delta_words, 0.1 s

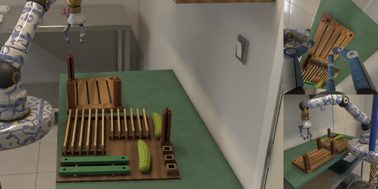R -304 676 2038, 8 100 4, 99 -8 14, 41, tips 0 -57 147, 12 7 147, -12 7 146. Base. Camera 956, 1 43 90, 100 -2 0

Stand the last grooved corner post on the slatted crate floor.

R right 33 up 1 near 42 tipnear 1 cw 1 close 1t500500500i499499499m500500500 B500500500
